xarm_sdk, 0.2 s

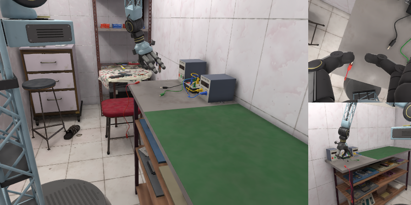R 694 121 944, 30 -11 -95, -7 -99 9, 22, tips 0 -24 158, 30 125 157, 0 21 160, -30 125 157. Camera -100 -922 1242, 58 72 -37, 78 -62 2
arm.set_servo_cartesian([694.1, 121.2, 944.0, 174.3, -17.8, -2.5])
arm.set_gripper_position(121)
arm.move_thumb(0.0, -23.5, 158.1)
arm.move_index(30.3, 124.7, 157.0)
arm.move_middle(0.0, 21.4, 160.0)
arm.move_ring(-30.3, 124.7, 157.0)

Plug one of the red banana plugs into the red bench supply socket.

arm.set_servo_cartesian([687.4, 124.4, 943.0, 166.2, -15.5, 17.8])
arm.set_gripper_position(119)
arm.move_thumb(0.0, -23.4, 158.1)
arm.move_index(30.3, 125.0, 156.8)
arm.move_middle(0.0, 21.2, 160.0)
arm.move_ring(-30.3, 124.6, 157.1)
